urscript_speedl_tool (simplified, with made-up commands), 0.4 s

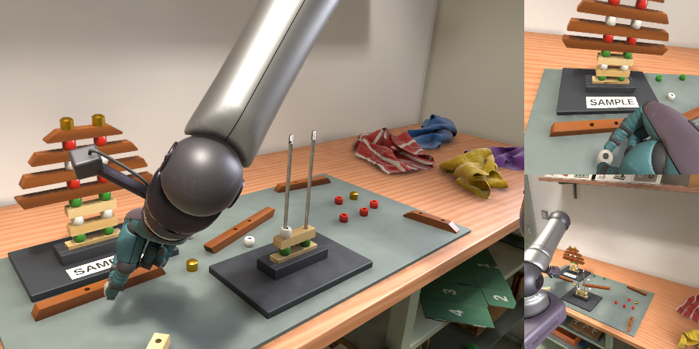R -174 323 480, -41 91 -9, -21 0 98, 5, tips 15 32 124, 16 60 125, 6 44 67, -9 40 59, -21 39 53. Base. Camera 394, 1 33 94, 100 -4 0

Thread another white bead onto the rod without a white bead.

speedl(in_tool([-0.079, 0.054, -0.209, 0.13, 0.00, -0.27]), a=5)
rq_move(255)
set_thumb([0.000, 0.000, 0.000])
set_index([0.000, 0.000, 0.000])
set_middle([0.000, 0.001, -0.006])
set_ring([-0.002, 0.002, -0.006])
set_little([-0.001, 0.003, -0.003])
set_base([0.000, 0.000, 0.000])
